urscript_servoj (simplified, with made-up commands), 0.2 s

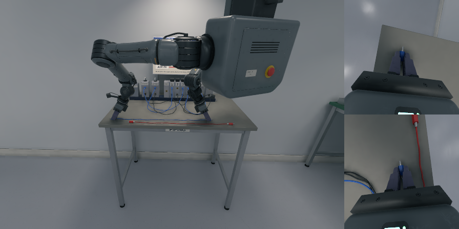R joints 95 -14 -130 104 -70 17 134, 259 -63 17, -19 -46 -87, -93 38 0, 13. L joints 90 57 -123 90 -63 -30 13, 495 509 17, 19 46 -87, 93 -38 0, 13. Torso joints 617. Base. Camera -524 539 504, 82 -36 -44, -39 -92 2
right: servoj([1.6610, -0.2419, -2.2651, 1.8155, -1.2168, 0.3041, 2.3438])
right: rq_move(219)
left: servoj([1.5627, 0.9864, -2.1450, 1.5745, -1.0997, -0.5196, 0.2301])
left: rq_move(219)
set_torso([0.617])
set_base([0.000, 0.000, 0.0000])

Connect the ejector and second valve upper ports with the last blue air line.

right: servoj([1.6648, -0.2394, -2.2603, 1.8210, -1.2184, 0.3074, 2.3447])
right: rq_move(255)
left: servoj([1.5669, 0.9887, -2.1432, 1.5797, -1.1060, -0.5199, 0.2329])
left: rq_move(255)
